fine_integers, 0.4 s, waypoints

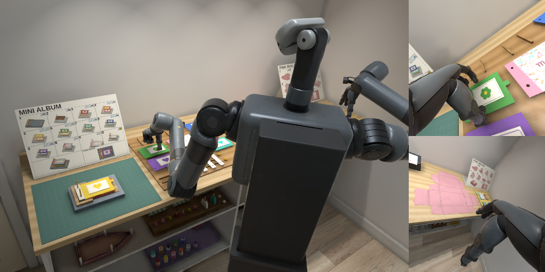R 538 -281 338, 0 0 -100, 100 0 0, 96, tips 17 -13 122, 29 106 123, 6 107 125, -18 107 121. L 413 559 43, 0 -1 -100, -60 -80 1, 38, tips 17 -9 115, 27 -83 115, 6 -43 75, -13 -40 66. Base. Camera -700 115 847, 84 15 -52, 21 -97 7
53840,-28134,33814,-22211,-22205,-5,9600,1683,-1269,12194,2906,10595,12350,560,10699,12461,-1797,10678,12108,41330,55853,4277,29703,-9916,-6,3763,1683,-935,11451,2716,-8345,11539,560,-4350,7452,-1313,-4042,6638,0,0,0

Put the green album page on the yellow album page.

53801,-28188,33820,-22207,-22201,-10,9600,1682,-1267,12195,2905,10594,12350,560,10698,12462,-1797,10676,12109,41623,56219,4303,29996,-8951,-37,3746,1695,-952,11400,2701,-8342,11543,560,-4350,7451,-1317,-4041,6649,0,1,3
